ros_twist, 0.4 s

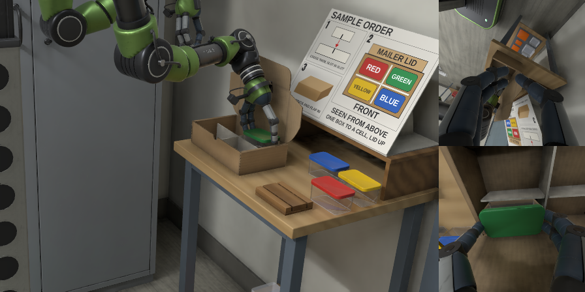R 558 -156 79, 17 -8 -98, -1 100 -8, 97, tips 0 -56 146, 12 58 147, -12 58 147. L 520 165 238, -3 -42 -91, 92 35 -19, 10, tips 0 14 145, 12 -13 146, -12 -13 146. Base. Camera -434 -1483 706, 50 78 -38, 85 -52 7

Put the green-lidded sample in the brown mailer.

right_twist: {linear: {x: 0.000, y: 0.000, z: -0.001}, angular: {x: 0.00, y: 0.00, z: 0.00}}
right_gripper: {position: 0.096}
right_thumb: {thumb_x: 0.000, thumb_y: -0.030, thumb_z: -0.001}
right_index: {index_x: 0.000, index_y: 0.030, index_z: -0.003}
right_middle: {middle_x: 0.000, middle_y: 0.030, middle_z: -0.003}
left_twist: {linear: {x: 0.000, y: 0.000, z: 0.000}, angular: {x: 0.00, y: 0.00, z: 0.00}}
left_gripper: {position: 0.010}
left_thumb: {thumb_x: 0.000, thumb_y: 0.000, thumb_z: 0.000}
left_index: {index_x: 0.000, index_y: 0.000, index_z: 0.000}
left_middle: {middle_x: 0.000, middle_y: 0.000, middle_z: 0.000}
cmd_vel: {linear: {x: 0.000, y: 0.000}, angular: {z: 0.000}}
